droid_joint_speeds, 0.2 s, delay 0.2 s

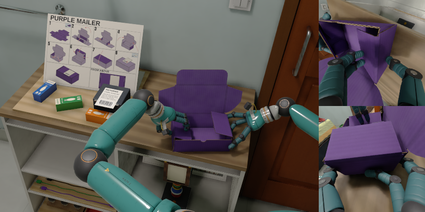R joints 103 43 -60 61 128 -61 26, 652 35 33, -3 85 -53, 100 0 -6, 100, tips 0 -90 137, 12 64 146, -12 -8 130. L joints 96 79 -56 88 113 -62 -61, 635 221 58, 27 -56 -78, 5 82 -57, 48, tips 0 41 146, 12 -26 146, -12 -24 146. Torso joints 302. Base. Camera -350 329 995, 76 -2 -64, 0 -100 4

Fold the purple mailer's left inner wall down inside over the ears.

[0.00, 0.00, 0.00, 0.00, 0.00, 0.00, 0.00, 0.33, 0.000, 0.000, 0.000, 0.000, 0.000, 0.000, 0.000, 0.000, 0.000, 0.00, 0.00, 0.00, 0.00, 0.00, 0.00, 0.00, 0.74, 0.000, 0.000, 0.000, 0.000, 0.000, 0.000, 0.000, 0.000, 0.000, 0.000, 0.000, 0.000, 0.00]
